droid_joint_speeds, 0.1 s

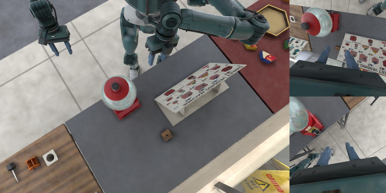R joints 62 94 -48 130 -87 81 22, 365 -359 327, 33 8 -94, 26 -96 1, 49. L joints 108 32 -76 114 -82 96 -61, 402 64 424, 28 -12 -95, -54 80 -26, 48. Torso joints 499. Base. Camera 734 52 1145, -24 -3 -97, -11 99 0

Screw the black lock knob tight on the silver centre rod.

done
